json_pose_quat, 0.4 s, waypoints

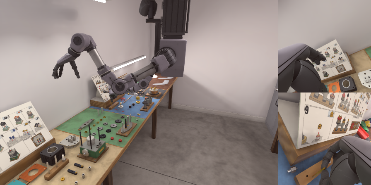R 568 -299 902, 0 1 -100, 25 -97 -1, 0, tips 15 37 108, 21 51 110, 5 44 71, -11 40 63, -27 38 57. L 593 425 1370, 0 0 -100, -100 0 0, 96, tips 15 12 123, 26 -105 124, 5 -106 125, -16 -106 122, -40 -102 103. Base. Camera 76 1305 1618, 12 -93 -35, -99 -13 0
{"right": {"position": [0.568, -0.299, 0.902], "rotation": [0.005, -0.992, -0.126, -0.003], "gripper": 0.000, "thumb": [0.015, 0.037, 0.108], "index": [0.021, 0.051, 0.110], "middle": [0.005, 0.044, 0.071], "ring": [-0.011, 0.040, 0.063], "little": [-0.027, 0.038, 0.057]}, "left": {"position": [0.593, 0.425, 1.370], "rotation": [0.000, -0.707, 0.707, 0.000], "gripper": 0.096, "thumb": [0.015, 0.012, 0.123], "index": [0.026, -0.105, 0.124], "middle": [0.005, -0.106, 0.125], "ring": [-0.016, -0.106, 0.122], "little": [-0.040, -0.102, 0.103]}, "base": [0.000, 0.000, 0.000]}

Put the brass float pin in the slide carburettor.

{"right": {"position": [0.424, -0.363, 0.941], "rotation": [0.008, -0.999, -0.034, -0.011], "thumb": [0.015, 0.039, 0.108], "index": [0.021, 0.050, 0.110], "middle": [0.005, 0.044, 0.072], "ring": [-0.011, 0.040, 0.064]}, "left": {"position": [0.593, 0.424, 1.370]}}
